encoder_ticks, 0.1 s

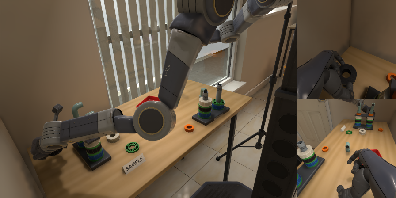R joints 23 56 -80 45 107 -90 -61, 425 -80 113, -60 0 -80, 0 100 0, 43, tips 15 7 119, 15 87 120, 6 43 74, -10 40 66, -22 39 59. L joints 82 38 -55 49 72 -37 -4, 493 578 58, 46 -38 -80, -64 -77 0, 30, tips 15 -16 112, 15 -79 114, 6 -44 63, -10 -42 57, -22 -42 52. Torso joints 657. Base. Camera -208 634 534, 70 -54 -46, -65 -76 -9
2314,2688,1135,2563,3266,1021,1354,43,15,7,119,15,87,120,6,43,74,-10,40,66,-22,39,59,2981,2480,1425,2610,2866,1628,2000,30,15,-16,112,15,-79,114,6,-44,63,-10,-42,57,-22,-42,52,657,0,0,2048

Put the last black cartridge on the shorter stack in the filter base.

2314,2688,1136,2563,3266,1021,1353,43,15,7,119,15,87,120,6,43,74,-10,40,66,-21,38,59,3026,2497,1400,2719,2790,1567,2124,15,16,-25,111,17,-70,112,6,-45,63,-11,-42,56,-21,-42,52,656,0,0,2048
